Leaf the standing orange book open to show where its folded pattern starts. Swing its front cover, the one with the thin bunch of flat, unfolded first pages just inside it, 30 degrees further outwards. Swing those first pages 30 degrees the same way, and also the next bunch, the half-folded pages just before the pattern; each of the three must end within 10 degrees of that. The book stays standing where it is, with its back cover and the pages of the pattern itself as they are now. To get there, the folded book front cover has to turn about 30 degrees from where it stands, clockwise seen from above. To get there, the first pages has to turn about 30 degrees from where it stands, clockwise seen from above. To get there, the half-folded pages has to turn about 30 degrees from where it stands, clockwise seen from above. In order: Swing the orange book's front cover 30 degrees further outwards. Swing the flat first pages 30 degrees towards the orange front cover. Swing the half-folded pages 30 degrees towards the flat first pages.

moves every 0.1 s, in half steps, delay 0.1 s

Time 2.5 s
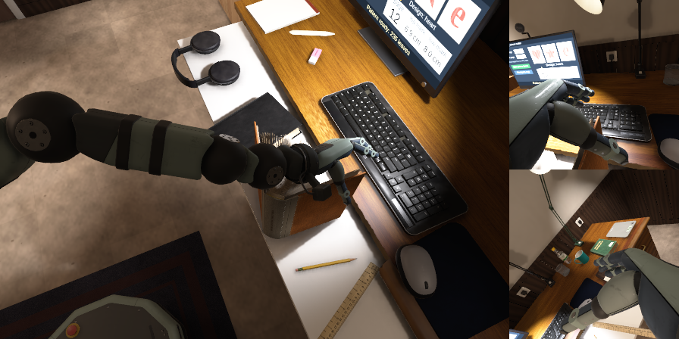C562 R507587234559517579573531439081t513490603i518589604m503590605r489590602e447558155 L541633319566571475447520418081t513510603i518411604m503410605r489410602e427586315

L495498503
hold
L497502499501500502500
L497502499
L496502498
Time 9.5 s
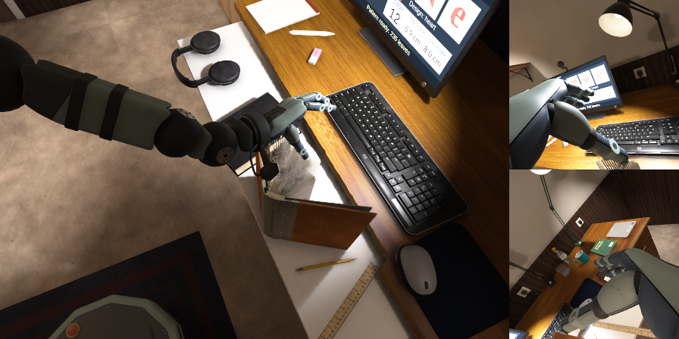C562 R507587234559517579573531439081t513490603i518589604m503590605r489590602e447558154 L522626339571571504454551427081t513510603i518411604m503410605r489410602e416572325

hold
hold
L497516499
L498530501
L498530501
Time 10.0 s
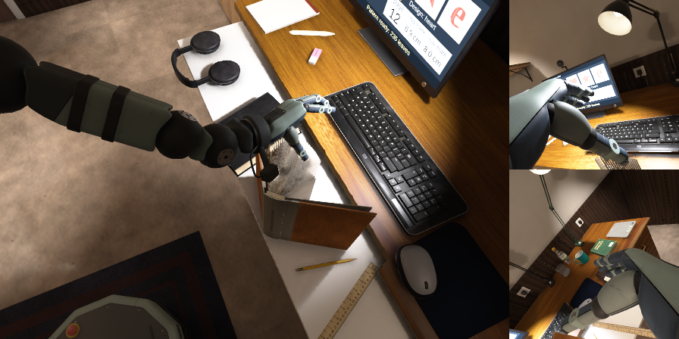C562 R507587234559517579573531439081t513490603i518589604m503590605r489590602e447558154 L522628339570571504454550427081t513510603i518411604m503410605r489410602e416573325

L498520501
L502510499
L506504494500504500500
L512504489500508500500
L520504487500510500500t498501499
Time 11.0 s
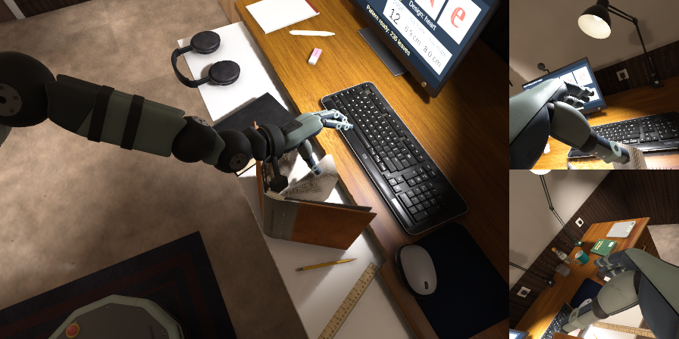C562 R507587234559517579573531439081t513490603i518589604m503590605r489590602e447558154 L530631333570571494445550433081t514511603i518411604m503410605r489410602e420577323

L507504486500506500500t497500500
L503504491500506500500
L501502494
L499496498
L497484499
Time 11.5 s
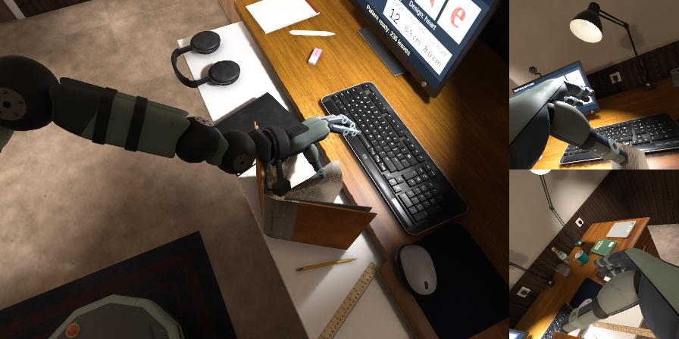C562 R507587234559517579573531439081t513490603i518589604m503590605r489590602e447558154 L532631330570571491441550436081t512510603i518411604m503410605r489410602e421578322

L494464502t500500499
L488446503498498501500t501500500
L466436506493490504500t502500500
L443434509488484508500e457446512
L442442510490484509500
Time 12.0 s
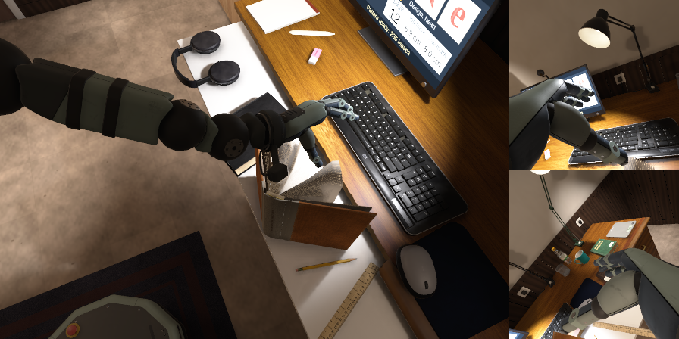C562 R507587234559517579573531439081t513490603i518589604m503590605r489590602e447558154 L527619331568573492443546432081t512511603i518411604m503410605r489410602e416570322

L455458509491488508500
L476478504
hold
hold
hold
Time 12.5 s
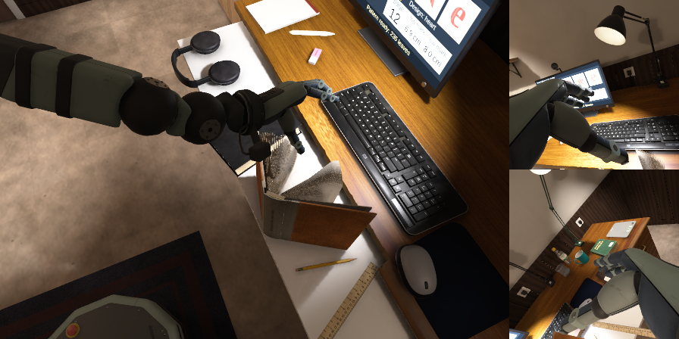C562 R507587234559517579573531439081t513490603i518589604m503590605r489590602e447558154 L519611333566575493446540426081t513510603i518411604m503410605r489410602e409562324

hold
hold
hold
L497502499498500501500
hold
hold
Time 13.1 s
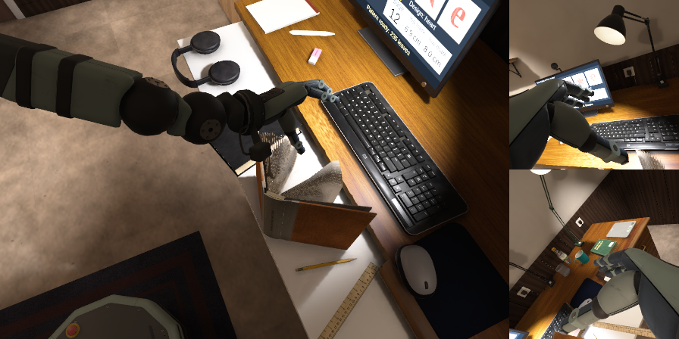C562 R507587234559517579573531439081t513490603i518589604m503590605r489590602e447558154 L519611332565575493446540426081t513510603i518411604m503410605r489410602e409562324

hold
hold
hold
hold
hold
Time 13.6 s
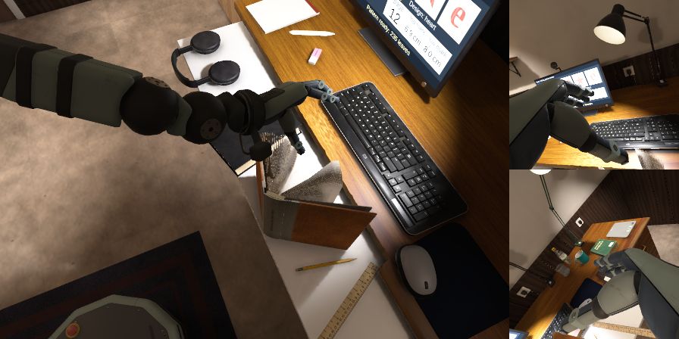C562 R507587234559517579573531439081t513490603i518589604m503590605r489590602e447558154 L519611332565576493446539425081t513510603i518411604m503410605r489410602e409562324

hold
hold
hold
hold
hold
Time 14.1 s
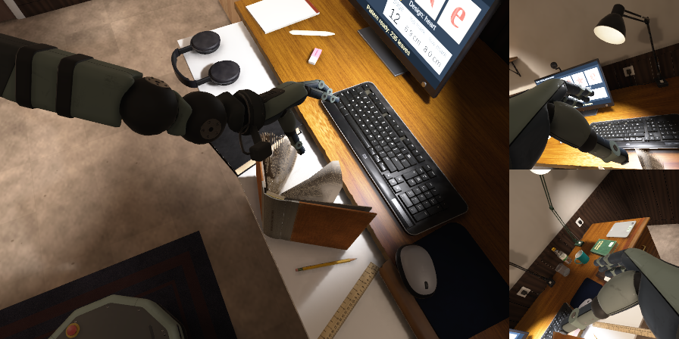C562 R507587234559517579573531439081t513490603i518589604m503590605r489590602e447558154 L519611332565576493446539425081t513510603i518411604m503410605r489410602e409562324

done
